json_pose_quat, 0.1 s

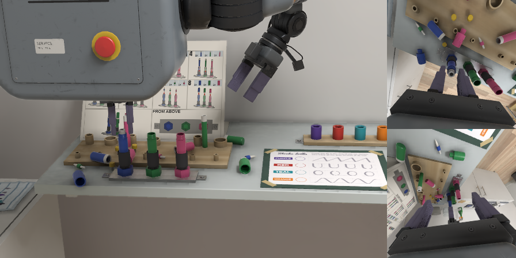R 467 -215 199, -30 54 -79, -88 -48 0, 94. L 360 71 129, -1 0 -100, 29 -96 0, 30. Base. Camera -1018 -364 621, 93 17 -33, 17 -98 -4
{"right": {"position": [0.467, -0.215, 0.199], "rotation": [0.167, -0.813, 0.482, 0.281], "gripper": 0.094}, "left": {"position": [0.360, 0.071, 0.129], "rotation": [0.002, -0.989, -0.145, 0.004], "gripper": 0.030}, "base": [0.000, 0.000, 0.000]}

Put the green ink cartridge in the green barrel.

{"right": {"position": [0.471, -0.209, 0.195], "rotation": [0.162, -0.821, 0.480, 0.265], "gripper": 0.054}, "left": {"position": [0.360, 0.071, 0.139]}}
